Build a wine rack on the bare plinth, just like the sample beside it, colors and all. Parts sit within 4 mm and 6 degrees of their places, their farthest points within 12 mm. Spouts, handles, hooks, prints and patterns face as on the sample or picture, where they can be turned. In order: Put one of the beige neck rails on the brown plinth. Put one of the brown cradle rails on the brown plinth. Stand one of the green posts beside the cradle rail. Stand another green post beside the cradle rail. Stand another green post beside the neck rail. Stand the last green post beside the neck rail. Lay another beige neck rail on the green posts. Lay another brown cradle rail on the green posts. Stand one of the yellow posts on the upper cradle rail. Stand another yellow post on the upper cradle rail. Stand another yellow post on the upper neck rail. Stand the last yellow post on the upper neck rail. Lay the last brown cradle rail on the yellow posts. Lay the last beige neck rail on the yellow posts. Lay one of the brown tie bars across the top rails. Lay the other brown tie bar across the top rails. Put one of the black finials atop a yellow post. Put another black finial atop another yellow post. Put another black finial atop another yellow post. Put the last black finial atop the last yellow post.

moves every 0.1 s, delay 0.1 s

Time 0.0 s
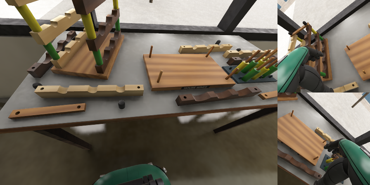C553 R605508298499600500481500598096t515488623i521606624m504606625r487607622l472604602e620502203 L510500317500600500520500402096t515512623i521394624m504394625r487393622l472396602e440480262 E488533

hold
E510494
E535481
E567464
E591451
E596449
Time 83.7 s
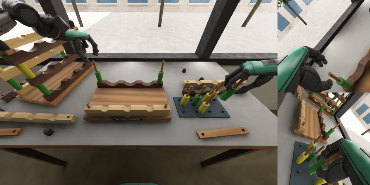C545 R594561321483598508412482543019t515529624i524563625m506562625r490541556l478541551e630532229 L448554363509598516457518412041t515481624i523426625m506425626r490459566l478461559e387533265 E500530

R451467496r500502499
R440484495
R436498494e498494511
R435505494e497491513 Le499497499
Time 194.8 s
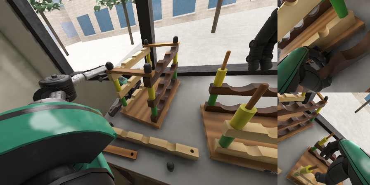C537 R553529288500600499522501598041t514519625i524575625m506574625r490540566l479539560e589491190 L462606389499600500413499549028t515474624i523432626m506432625r490460566l479461559e420540327 E550528

R499479499500499500500 Lt500499500i500501500m500501500
R499485500 L500498500t501490497i500504498m500504498r500500499l500500499
R499493500 L500493500t501481494i499508497m500507496r500500497l500500497
R500497500 L500484500t502475491i498511496m499511495l501500497
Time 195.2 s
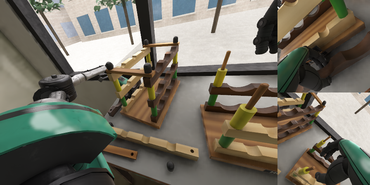C537 R552521288500600500521500598041t514519625i524575625m506574625r490540566l479539560e587489191 L462606389499600500413499549024t515473624i524434625m507434625r490460565l479461559e420540327 E550528

L500469500r500500497
L500454499i499512497m499512496r500500497l501499498
L500441499t502478493l500500498
L500434499r500500497l500500498
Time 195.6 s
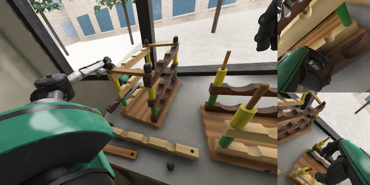C537 R552521288501600499521500598041t514519625i524575625m506574625r490540566l479539560e587489190 L462592389499600500413499549022t515471624i524434625m506434625r490460561l479460555e418537326 E550528

L500431500m500512495l500500498
L500434500i498512496r500499497l500499498
L499452500
L500471499
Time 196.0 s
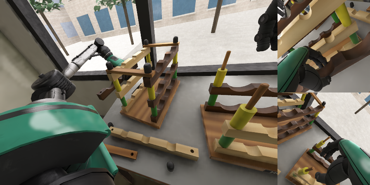C537 R552521288501600500521500598041t514519625i524575625m506574625r490540566l479539560e587489191 L462568389499600500413499549022t515472624i524435625m507434625r491460559l479460553e420536327 E550528

L500482499t503477492r499499499l500499499
L500483500500499500500
L500484500
L501484499r500499499l500499499
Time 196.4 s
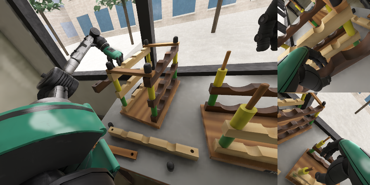C537 R552521288501600499521500598041t514519625i524575625m506574625r490540566l479539560e587489190 L462559389499600500412499548022t515472624i524435625m507435625r490458557l478459552e422535329 E550528

L501484499
L500484500e505494504
Re499498499 L501483500e504487501
Re499499498 L500481500500499500500e502483500
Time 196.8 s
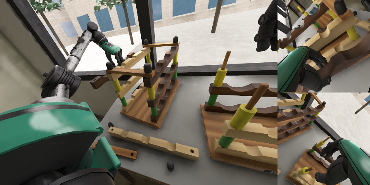C537 R553521288501600500521500598041t514519625i524575625m506574625r490540566l479539560e587489190 L462552390499600500412499548022t516472624i524435625m507435625r490458556l478458551e425533330 E550528

L500478499500497500500e503484499
L500474500500496500500e503482498
L500475499500496500500e503481498
L500479499500497500500e503483498
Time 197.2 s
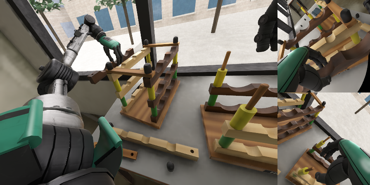C537 R553521288500600499521500598041t514519625i524575625m506574625r490540566l479539560e587489190 L462545390499600500411499545022t516472624i524435625m507435625r490458556l478458551e426528330 E550528

L500477499500497500500e504483497
L505464500500493500500e509476498
L511447500500489500500e517466498
L527444498501485500500e518469499
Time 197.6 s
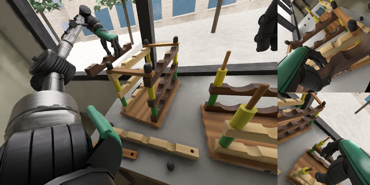C537 R552521288501600499521500598041t514519625i524575625m506574625r490540566l479539560e587489190 L463531389499600500407499537022t516472624i524435625m507435625r490458556l478458551e430516329 E550528

L544453497501482500500e517481501
L557473498500482500500e515496505
L564488499500483500500
L567499498500484500500
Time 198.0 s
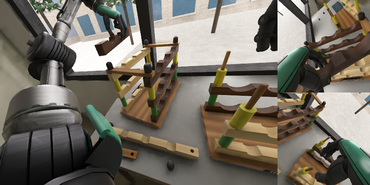C537 R552521288501600500521500598041t514519625i524575625m506574625r490540566l479539560e587489191 L478516389499600500401499517022t516472624i524435625m507435625r490458556l478458551e435511330 E550528

L568503494500485499500
L564507485500483499500
L557510475500481499500e496511503
L532512465500482499500e481522500
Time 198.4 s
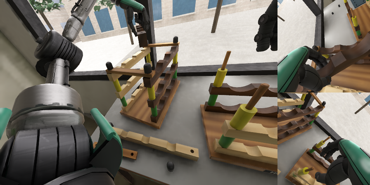C537 R552521288501600499521500598041t514519625i524575625m506574625r490540566l479539560e587489190 L505517386498600500400498494022t516472624i524435625m507435625r490458556l478458551e439512331 E550528

L503513460501485499500e470529497
L486509466501491499500
L484505478
L491502489
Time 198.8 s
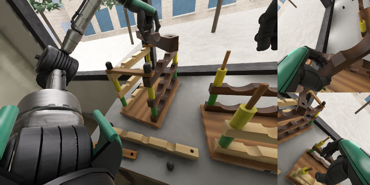C537 R552521288500600500521500598041t514519625i524575625m506574625r490540566l479539560e587489190 L511522372499600501403499474022t516472624i524435625m507435625r490458556l478458551e430521331 E550528

L497501496
hold
hold
hold
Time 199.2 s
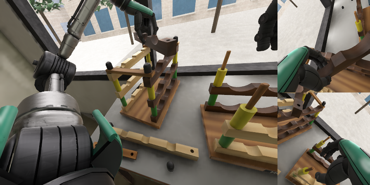C537 R552521288500600500521500598041t514519625i524575625m506574625r490540566l479539560e587489190 L509523370499600501404500474022t516472624i524435625m507435625r490458556l478458551e427523330 E550528

hold
hold
L499500499
L499499499500499500500
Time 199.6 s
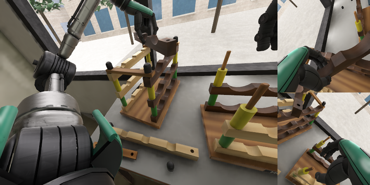C537 R552521288500600500521500598041t514519625i524575625m506574625r490540566l479539560e587489190 L509523370499600500404499474022t516472624i524435625m507435625r490458556l478458551e427523330 E550528

L499499499
hold
hold
B500499500
B501495502
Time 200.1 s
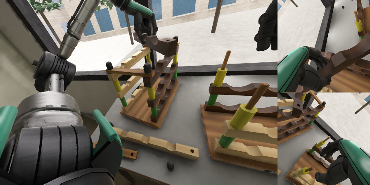C537 R552521288500600500521500598041t514519625i524575625m506574625r490540566l479539560e587489190 L509523369499600500404499473022t516472624i524435625m507435625r490458556l478458551e427523330 E550528

B502488506
B503481510
B504473512
B506466515
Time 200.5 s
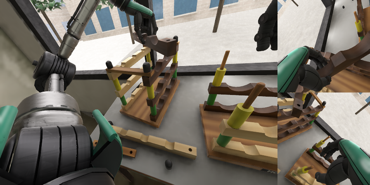C537 R552521288501600499521501598041t514519625i524575625m506574625r490540566l479539560e587489190 L509523369500600500404500473022t516472624i524435625m507435625r490458556l478458551e427523329 E550528

B507460519
B508454522
B509449524
B510443527
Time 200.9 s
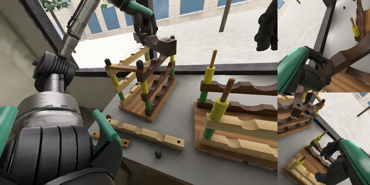C537 R552521288501600499521500598041t514519625i524575625m506574625r490540566l479539560e590489189 L509523369499600500404500473022t516472624i524435625m507435625r490458556l478458551e428523327 E550528

B511439529
B512434531
B512431532
B513428534
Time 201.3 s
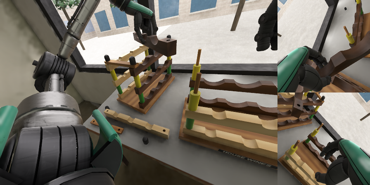C537 R552521288501600499521500598041t514519625i524575625m506574625r490540566l479539560e587489190 L509523369499600500404500473022t516472624i524435625m507435625r490458556l478458551e427523330 E550528

B514426535
B514424536
B514424536
B514424536
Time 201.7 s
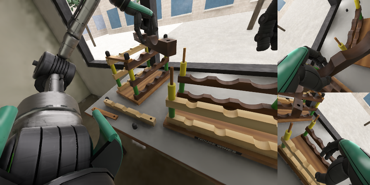C537 R552521288501600500521500598041t514519625i524575625m506574625r490540566l479539560e587489190 L509523369499600500404500473022t516472624i524435625m507435625r490458556l478458551e427523330 E550528

B514424536
B514426535
B513428534
B513431532
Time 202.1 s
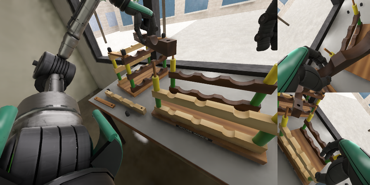C537 R552521288501600500521500598041t514519625i524575625m506574625r490540566l479539560e587489190 L509523369499600500404500473022t516472624i524435625m507435625r490458556l478458551e427523330 E550528

B512434531
B511438529
B510443527
B509448525
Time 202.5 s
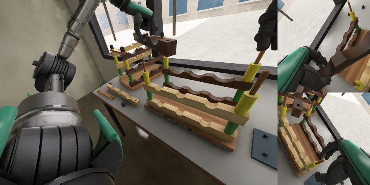C537 R552521288500600500521500598041t514519625i524575625m506574625r490540566l479539560e589489189 L509523369499600500404499473022t516472624i524435625m507435625r490458556l478458551e428523328 E550528

B508454522
B507460519
B506466516
B504473513
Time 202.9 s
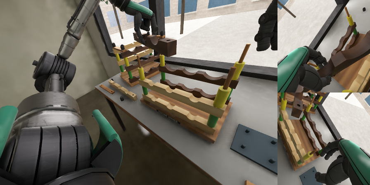C537 R552521288500600500521500598041t514519625i524575625m506574625r490540566l479539560e588489190 L509523369499600501404499473022t516472624i524435625m507435625r490458556l478458551e427523329 E550528

B503480509
B502488505
hold
hold
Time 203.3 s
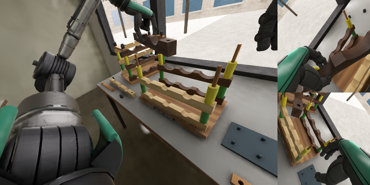C537 R552521288500600500521500598041t514519625i524575625m506574625r490540566l479539560e587489191 L509522369499600501404499473022t516472624i524435625m507435625r490458556l478458551e427523330 E550528

hold
hold
hold
hold
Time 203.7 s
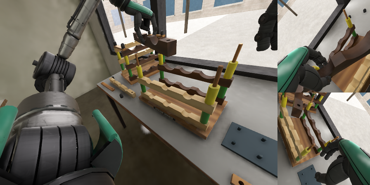C537 R552521288501600499521500598041t514519625i524575625m506574625r490540566l479539560e587489190 L509523369499600500404500473022t516472624i524435625m507435625r490458556l478458551e427523329 E550528

hold
hold
L505499500500499500500t501477492m499511496r500499500
L513500500500497500500
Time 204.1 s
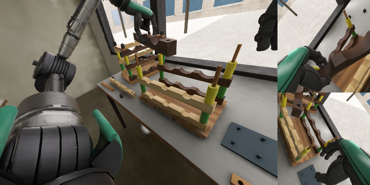C537 R552521288500600500521500598041t514519625i524575625m506574625r490540566l479539560e587489190 L509523369499600500404499473022t516472624i524435625m507435625r490458556l478458551e427523330 E550528

L525500501500494500500
L536501503500491500500
L549501504500487500500
L557502505500483500500
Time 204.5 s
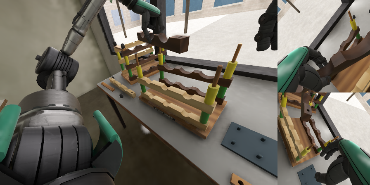C537 R552521288501600500521500598041t514519625i524575625m506574625r490540566l479539560e587489190 L518523370499600500406499466022t515472624i524435625m506434625r490457556l478458551e432520331 E550528

L561503504500483500500e542476505
L560504504501485500500e545477503
L553505504501487500500e542483501
L544506503501488499500e535487499
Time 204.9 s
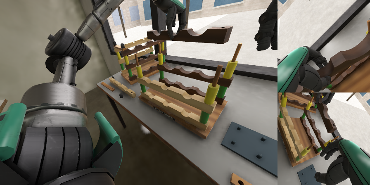C537 R552521288501600500521500598041t514519625i524575625m506574625r490540566l479539560e587489190 L544525372498600500417498444022t515472624i524435625m506434625r490457556l478458551e453509333 E550528

L528508502500490499500
L515507501500493499500
L504505501
hold
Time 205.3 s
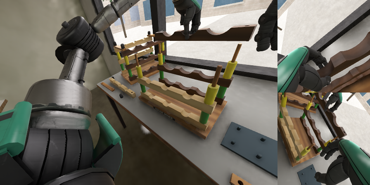C537 R552521288500600499521500598041t514519625i524575625m506574625r490540566l479539560e587489190 L555529373499600500425499434022t515472624i524435625m506434625r490457556l478458551e459508333 E550528

hold
hold
hold
hold
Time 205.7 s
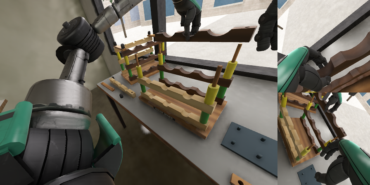C537 R552521288500600500521500598041t514519625i524575625m506574625r490540566l479539560e587489190 L555529373499600500425499434022t515472624i524435625m506434625r490457556l478458551e459508333 E550528

L500500501501499500500
L500503502502498499500
L500505501t503477492
L499506500
L499506500
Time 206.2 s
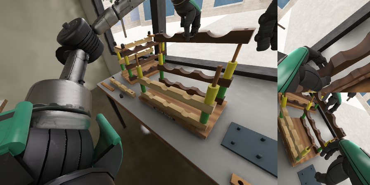C537 R552521288500600500521500598041t514519625i524575625m506574625r490540566l479539560e587489190 L555530373500600502426501433022t515472624i524435625m506434625r490457556l478458551e459508334 E550528

L500506500
L500504499
hold
hold
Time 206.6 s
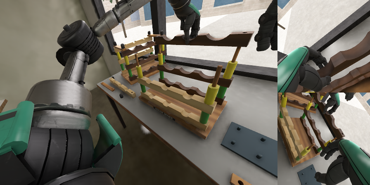C537 R552521288500600500521500598041t514519625i524575625m506574625r490540566l479539560e587489190 L555533373500600502426501433022t515472624i524435625m506434625r490457556l478458551e458509334 E550528

hold
L500503500t504469488i498516495m499515493
L500508500t505467486i498517494m499516492
L500515500t505466486i497518494m499518492
L501519500i497518494
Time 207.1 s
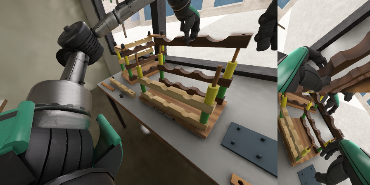C537 R552521288500600500521500598041t514519625i524575625m506574625r490540566l479539560e587489190 L555535373500600502426501433022t515471624i524435625m506435625r490457556l478458551e457511335 E550528

L501517500
L501511500
L500504499
L500500499
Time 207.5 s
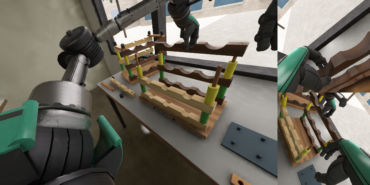C537 R552521288500600500521500598041t514519625i524575625m506574625r490540566l479539560e587489190 L555541373500600502426501433022t515472624i523435625m506435625r490457556l478458551e457512335 E550528

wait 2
L500500500t502481495i499509498m500509497
Lt500499500i500500501m500501500
Lt500501500i500499500m500499500
Lt500501499i500499499m500499499
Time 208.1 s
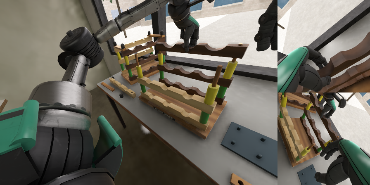C537 R552521288500600500521500598041t514519625i524575625m506574625r490540566l479539560e587489190 L555541373500600502426501433024t515473625i523434626m506434625r490457556l478458551e456513335 E550528

Lt500501499i500498499m500498499
Lt500502500i500497500m500497500
Lt500508500i500492500m500492500r500502503l501502502
Lt500506500i500494500m500494500r500503504l500501503
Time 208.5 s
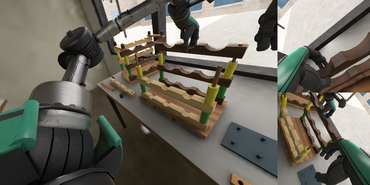C537 R552521288500600500521500598041t514519625i524575625m506574625r490540566l479539560e587489190 L555542373500600502426501433028t515475624i523432625m506432625r490457556l478458551e456513335 E550528

Lr500502507l501502505
Ll500501504
Lr500500504
Ll500500502
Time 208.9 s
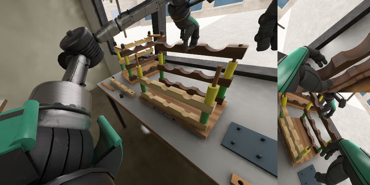C537 R552521288500600500521500598041t514519625i524575625m506574625r490540566l479539560e587489190 L555542373500600502426501433040t515481624i523426625m506426625r490460563l479460556e456513335 E550528

Lr500500502
Ll500500502
L498497501
L495493505
L490485511
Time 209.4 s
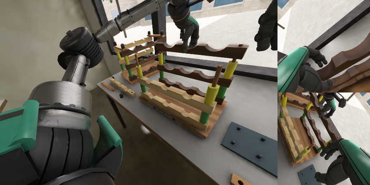C537 R552521288500600500521500598041t514519625i524575625m506574625r490540566l479539560e587489190 L555541374500600502426501433040t515481624i523426625m506426625r490460566l478460559e456513335 E550528

L483477518l501501501e496493497
L480475528
L480480538500501501500
L484491542
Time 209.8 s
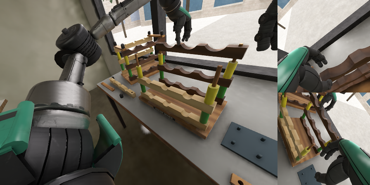C537 R552521288501600500521500598041t514519625i524575625m506574625r490540566l479539560e587489190 L549532383500600501426501433040t515481624i523426625m506426625r490460566l479461560e455511335 E550528

L488499540
L492507530500500500500
L496515515500500500500
L499520505
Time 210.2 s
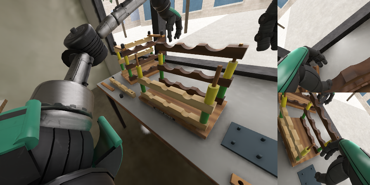C537 R552521288500600500521500598041t514519625i524575625m506574625r490540566l479539560e587489190 L544533397499600501425499434040t515481624i523426625m506426625r490460566l479461560e460512335 E550528

L500519501
L500517501
L500516501500500501500e496502500
L500520503t502501501
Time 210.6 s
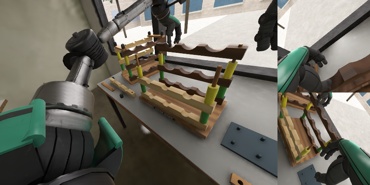C537 R552521288501600500521500598041t514519625i524575625m506574625r490540566l479539560e587489191 L545539398499600501425500434039t513479623i523426625m506426625r490460566l479461560e460515337 E550528

L500521504
L500520504
L499520504t504502502
L499520505500500500500t505503502
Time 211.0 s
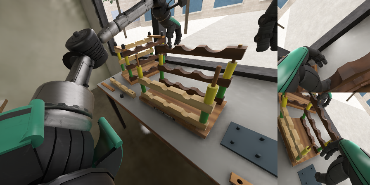C537 R553521288501600500521500598041t514519625i524575625m506574625r490540566l479539560e587489192 L545540398498600501425499434038t512478623i523426625m506426625r490460566l479461560e460514337 E550528

Lt506504502
Lt507505502
L499520505
L499522505t507506502
L498524505t508506502
L498525505t508506502
